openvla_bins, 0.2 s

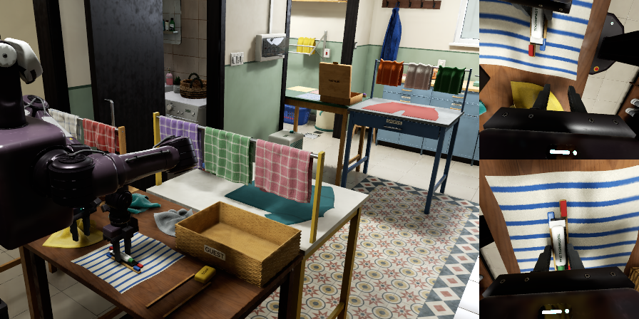R -396 321 1446, -4 94 35, 60 -26 76, 31. L -540 256 1457, -3 94 35, -54 27 -79, 35. Base. Camera 839, 3 -94 -34

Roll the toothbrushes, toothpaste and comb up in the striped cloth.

128 119 124 128 128 128 73 129 128 127 127 135 130 75 128 128 128
